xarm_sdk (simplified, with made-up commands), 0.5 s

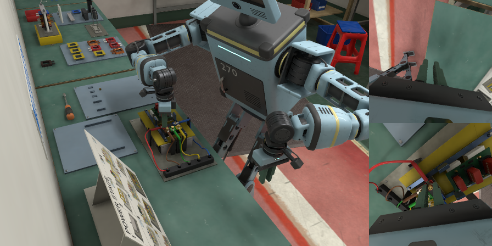R 436 -84 95, 1 1 -100, -60 -80 -1, 13. L 400 393 144, 1 0 -100, 96 -28 1, 15. Base. Camera 1088 751 911, -54 -59 -61, -76 65 3
right.set_servo_cartesian([435.5, -83.5, 95.0, -179.4, -0.2, -36.8])
right.set_gripper_position(100)
left.set_servo_cartesian([400.3, 393.2, 143.6, 179.6, 0.0, 73.5])
left.set_gripper_position(115)
base.move(0.0, 0.0, 0.0)

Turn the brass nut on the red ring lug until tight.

right.set_servo_cartesian([435.4, -83.4, 96.9, -179.9, -0.5, 31.4])
left.set_servo_cartesian([400.3, 392.9, 144.2, 179.6, 0.0, 73.5])
